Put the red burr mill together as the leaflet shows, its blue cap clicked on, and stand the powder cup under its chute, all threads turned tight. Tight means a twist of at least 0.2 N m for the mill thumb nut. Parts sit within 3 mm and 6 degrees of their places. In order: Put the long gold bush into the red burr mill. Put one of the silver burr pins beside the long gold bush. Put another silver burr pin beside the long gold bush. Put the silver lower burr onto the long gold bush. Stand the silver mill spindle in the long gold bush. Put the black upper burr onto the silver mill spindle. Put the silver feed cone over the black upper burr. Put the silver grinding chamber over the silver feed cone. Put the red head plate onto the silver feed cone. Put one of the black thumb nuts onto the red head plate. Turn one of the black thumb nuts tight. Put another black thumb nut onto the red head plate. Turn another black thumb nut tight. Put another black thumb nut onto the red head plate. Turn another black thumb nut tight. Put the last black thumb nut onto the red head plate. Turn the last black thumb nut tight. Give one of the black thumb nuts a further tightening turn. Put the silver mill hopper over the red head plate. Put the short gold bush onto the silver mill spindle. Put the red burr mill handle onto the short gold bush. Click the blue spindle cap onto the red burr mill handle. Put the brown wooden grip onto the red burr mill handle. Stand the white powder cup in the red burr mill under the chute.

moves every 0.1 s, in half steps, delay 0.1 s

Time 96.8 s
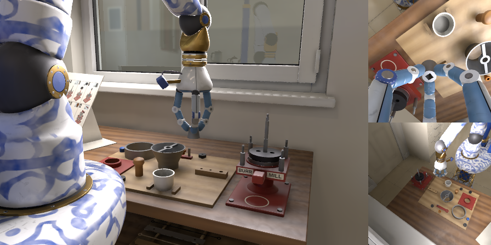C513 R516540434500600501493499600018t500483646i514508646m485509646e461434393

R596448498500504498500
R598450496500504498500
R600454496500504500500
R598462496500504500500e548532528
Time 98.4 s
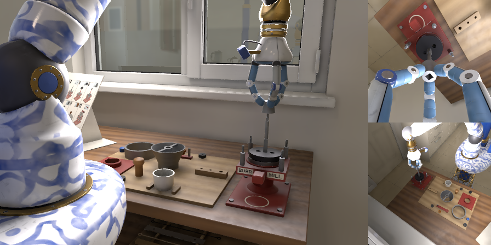C513 R553528433501600501497499600018t500483646i514508646m485509646e480445401

R500510500
R500510500
R500510500
R500510500
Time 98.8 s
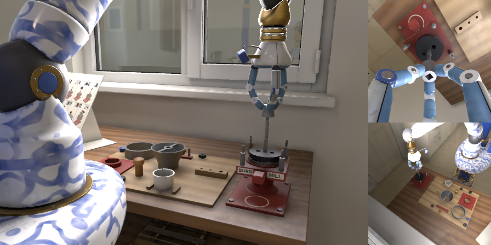C513 R553530433501600501497499600018t500483646i514508646m485509646e481446402

R500510500
R500508500
R500508498
R500510498
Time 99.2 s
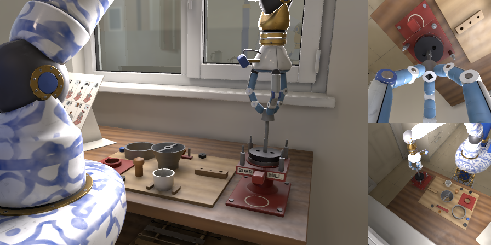C513 R553533433501600501497499600018t500483646i514508646m485509646e481446402

R500510500
R500510500
R500510500
R500510500
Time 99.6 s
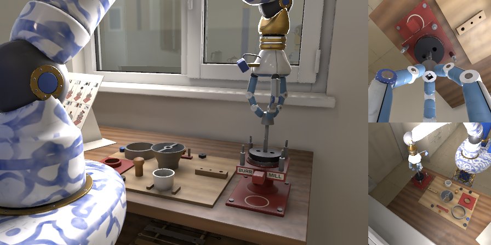C513 R553535433501600501497499600018t500483646i514508646m485509646e482447403

R500510500
R500510500
R500510500
R500510500
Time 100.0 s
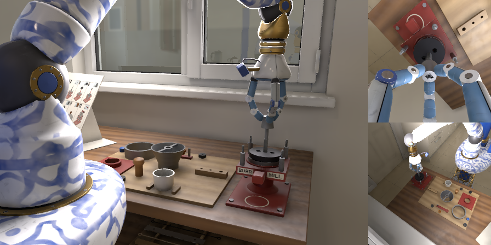C513 R553537433501600501497499600018t500483646i514508646m485509646e482448403

R500510500
R500510500i480489488m521488487
R500510500
R500510500
